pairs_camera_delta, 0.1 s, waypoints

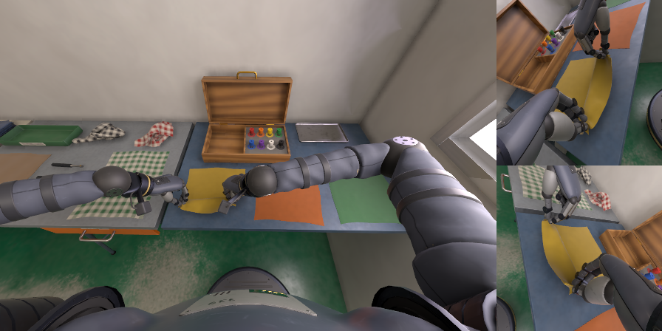R -48 123 575, 0 69 72, -67 -53 51, 0, tips 16 47 124, 23 58 124, 5 55 126, -11 43 56, -22 42 51. L -236 125 574, 0 69 72, -69 52 -50, 0, tips 16 -42 125, 23 -54 124, 6 -52 126, -10 -43 56, -22 -42 51. Base. Head 0 52. Camera 592, 0 -62 -78

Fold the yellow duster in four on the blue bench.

R: position x=-1 y=-11 z=+0 rotation rx=+1.0 ry=+0.0 rz=+0.0 grip=+1 thumb thumb_x=+4 thumb_y=+33 thumb_z=-19 index index_x=-2 index_y=-14 index_z=-6 middle middle_x=-1 middle_y=-19 middle_z=-11 ring ring_x=+0 ring_y=+0 ring_z=+0 little little_x=+0 little_y=+0 little_z=+0 | L: position x=+2 y=-11 z=+0 rotation rx=+1.0 ry=+0.0 rz=+0.1 thumb thumb_x=+3 thumb_y=-35 thumb_z=-19 index index_x=-3 index_y=+12 index_z=-5 middle middle_x=-1 middle_y=+19 middle_z=-11 ring ring_x=+0 ring_y=+0 ring_z=-1 little little_x=+0 little_y=+0 little_z=+0 | base forward=-1 left=+0 turn_left=+0.0 | head pan=-0.3 tilt=-0.3
